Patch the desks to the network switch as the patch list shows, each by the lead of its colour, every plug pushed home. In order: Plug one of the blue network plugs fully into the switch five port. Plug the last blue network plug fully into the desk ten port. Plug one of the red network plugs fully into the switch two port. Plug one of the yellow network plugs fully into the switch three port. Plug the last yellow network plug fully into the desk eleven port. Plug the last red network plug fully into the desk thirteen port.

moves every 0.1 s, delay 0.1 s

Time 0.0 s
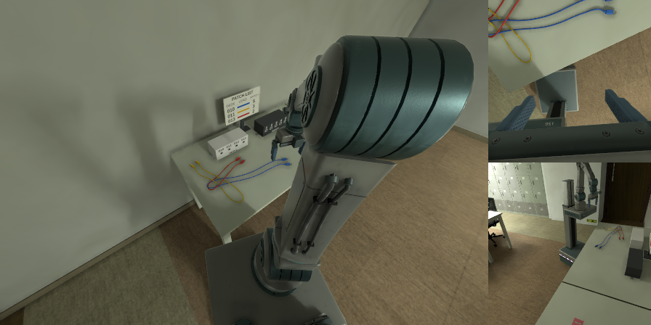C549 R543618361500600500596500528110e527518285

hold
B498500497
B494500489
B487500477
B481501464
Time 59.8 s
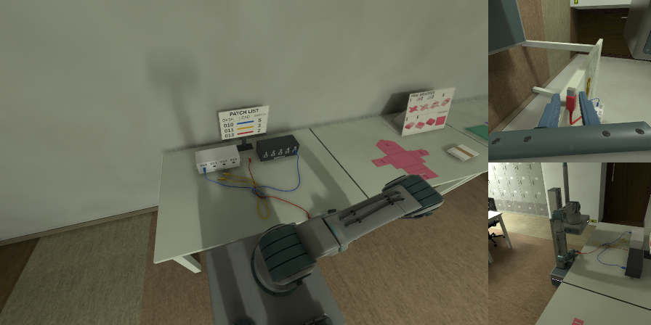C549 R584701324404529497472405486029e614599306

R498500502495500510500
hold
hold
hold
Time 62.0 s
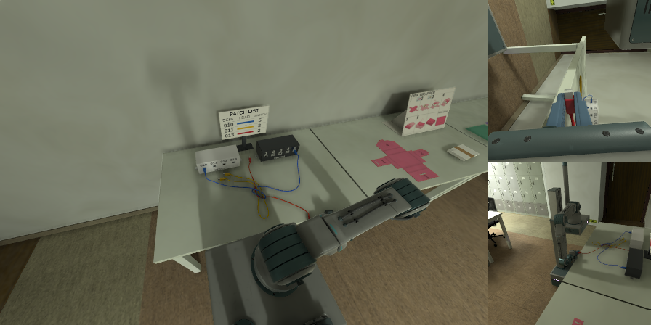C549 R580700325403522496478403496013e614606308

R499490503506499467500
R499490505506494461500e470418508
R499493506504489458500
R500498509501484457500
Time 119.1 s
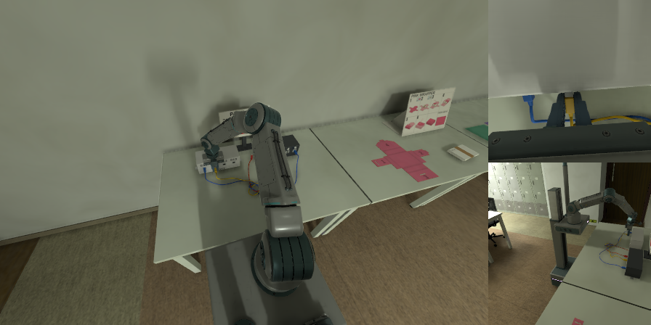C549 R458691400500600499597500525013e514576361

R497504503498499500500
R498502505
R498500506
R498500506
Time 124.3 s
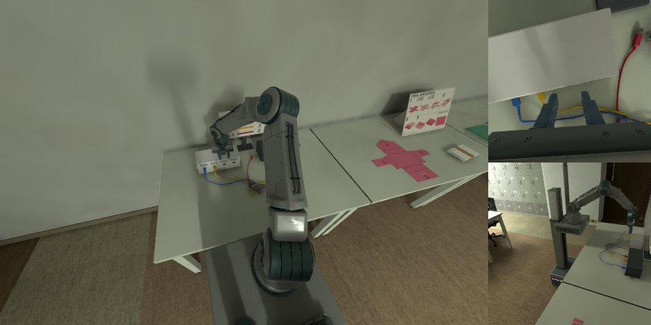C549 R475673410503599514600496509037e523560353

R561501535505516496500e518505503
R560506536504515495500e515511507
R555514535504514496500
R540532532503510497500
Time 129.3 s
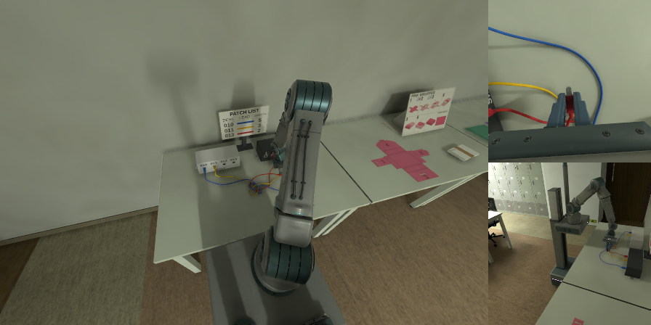C549 R558686386524597500499500400012e540551345

R531508467500530500500e514502499
R524508465500529499500e512502498
R517508463499527499500e509501498
R512509462499525500500
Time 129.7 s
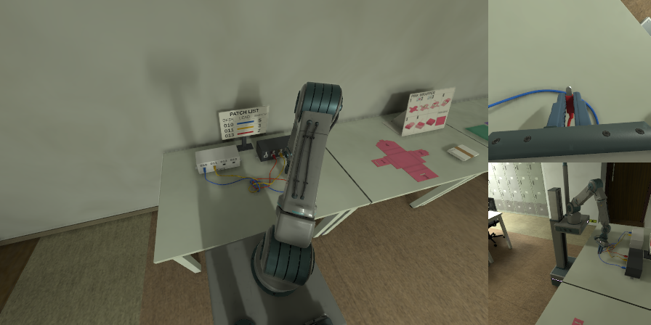C549 R571689372521597489456500410012e546552344

R507509461500523500500
R503509461500521500500
R501508462500520500500
R501508463499520500500
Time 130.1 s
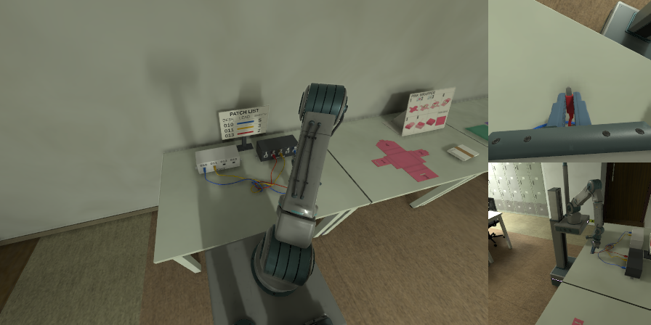C549 R574693356517597483428500431012e548553344

R501507470499516500500
R501505478500512500500
R501502488500506500500
R500501495
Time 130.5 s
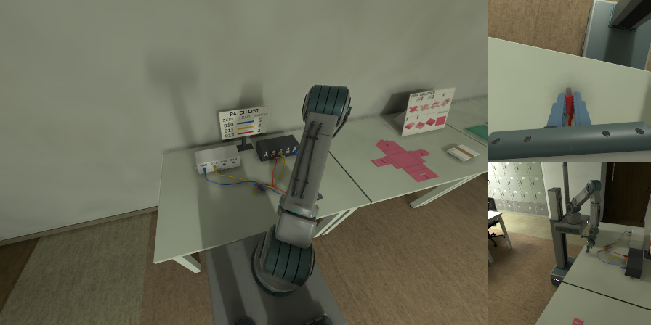C549 R575696344512597479414500449012e551554344

hold
R500500500
hold
R501500499500501500500
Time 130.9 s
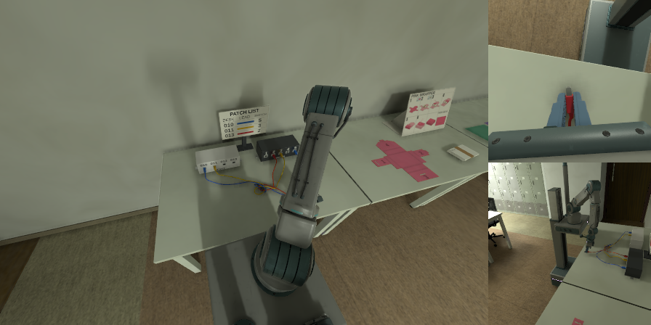C549 R575696342512597479413500451012e551554344

R502501491
R505502481500502500500
R507502473500503500500
R508502468500504500500
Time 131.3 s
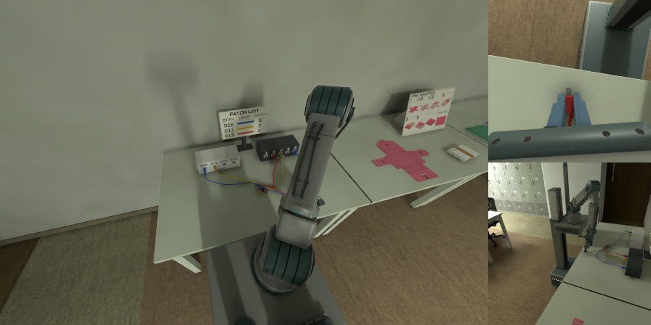C549 R576697337511597479412500453012e552554343

R508502466500504500500
R508503465500504500500
R508503466499504500500
R509503467499504499500
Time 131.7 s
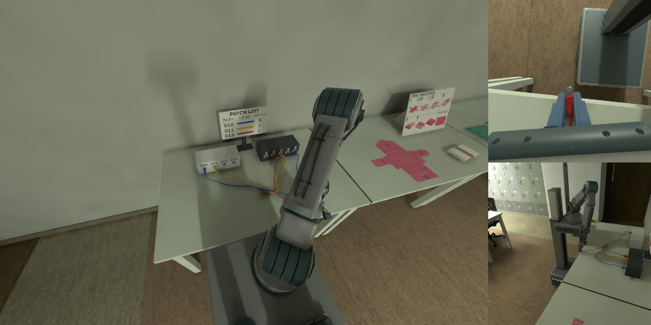C549 R579698323510597478409500458012e558554341

R508502470500504499500
R507501475500503500500
R505501485
R503501493
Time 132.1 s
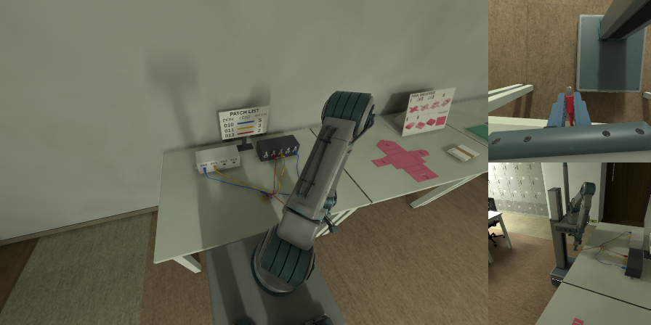C549 R581699312508597478408499461012e564555339

R502500497499501499500
R502500498
hold
hold
R496500505
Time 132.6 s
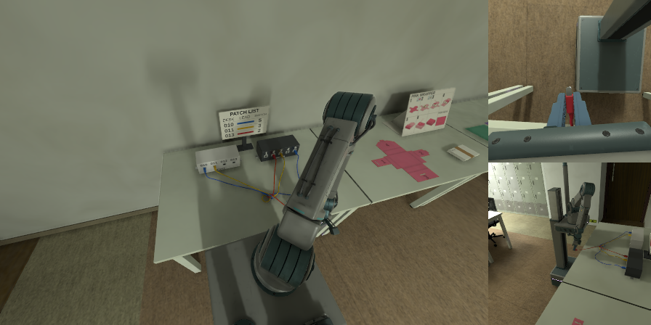C549 R582699312508597478408499462012e564556339

R491500510499501499500
R485501515
R483502518500501500500
R484503517500501500500
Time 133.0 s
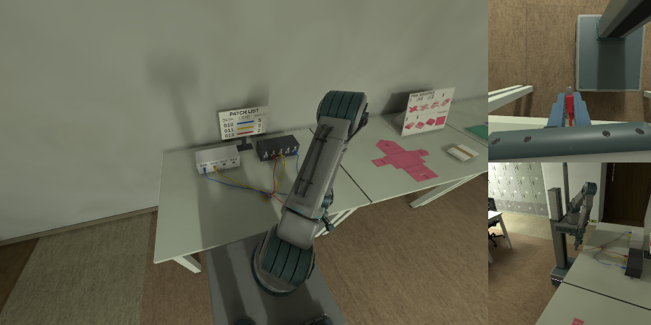C549 R578699315509597477407500463012e560556342

R486503514
R491502508
R497500503
hold
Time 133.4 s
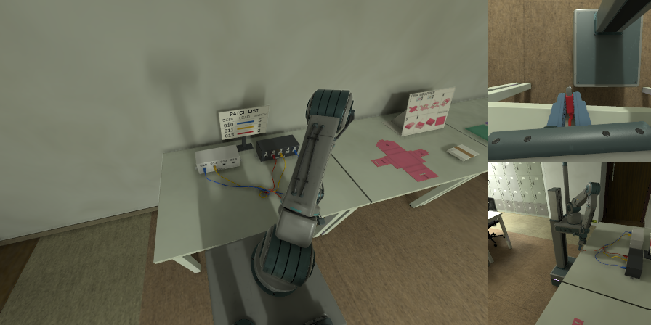C549 R573700321509597477407500464012e554557345

hold
R499499501501501507517
R499498501502501514500
R502498500504501518500
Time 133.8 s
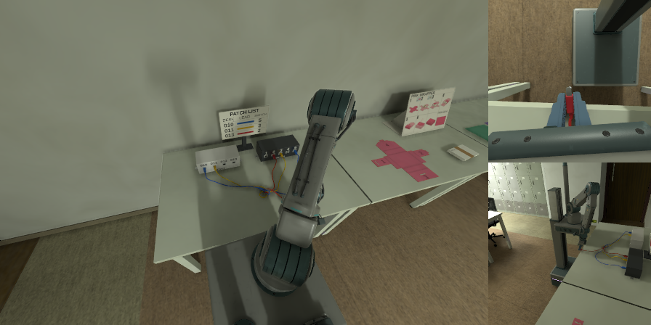C549 R573700321506597477407497464021e559556342

R501500500504502519500
R500500501504503520500
R500501500504503521500e557515446
R500502500504505528500e557527444
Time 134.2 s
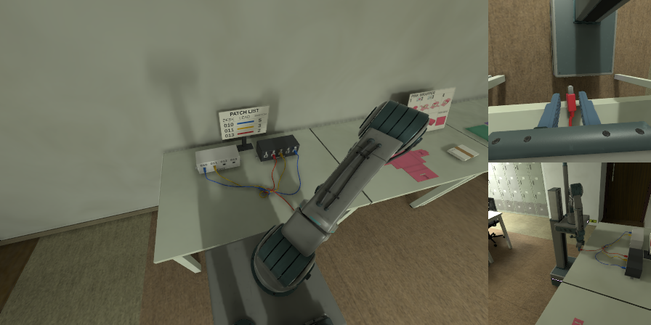C549 R572700321479596482410474466029e585556321

R499502501505508536500e559543441
R500501501503512542500
R500501500499513544500
R499501501494511543500e534578475
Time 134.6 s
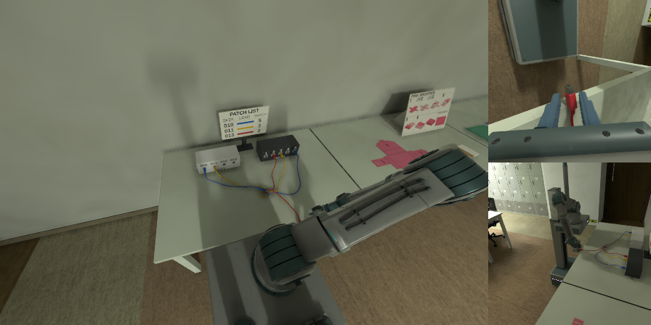C549 R572701321436576492428436473029e608572299

R499501501490508542500
R498501502489505534500
R498501503492502524500e505550505
R498500502495501513500
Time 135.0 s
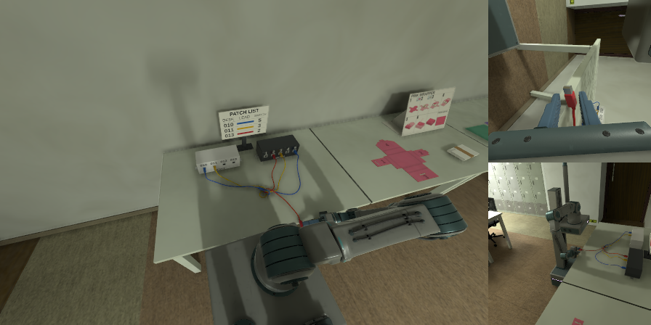C549 R571701321404528497472405489029e618602293

hold
R499500500499500501500
hold
hold
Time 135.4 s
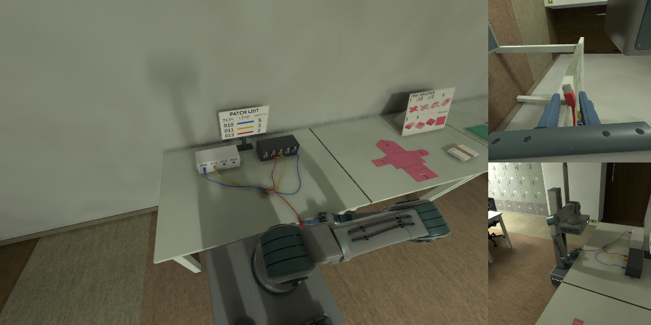C549 R571701322401517496484402494029e619609293

R498501499
R495501499499499500500
R493500499498499499500
R493500499497499499500
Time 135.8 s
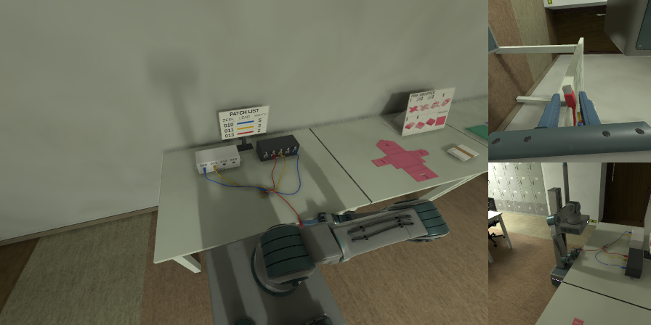C549 R570701322401516496484401494029e618609294

R495500499
hold
hold
R500500500500500500472
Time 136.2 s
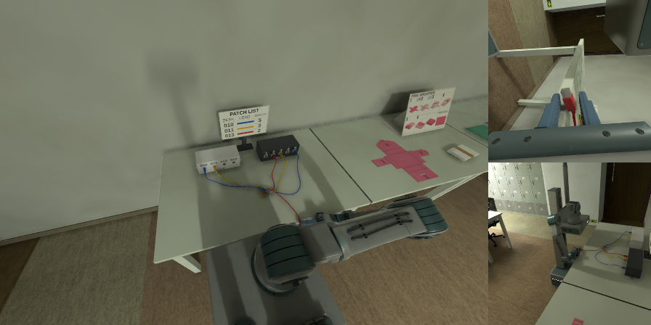C549 R568701322402517495483402497029e618608295

hold
hold
hold
hold
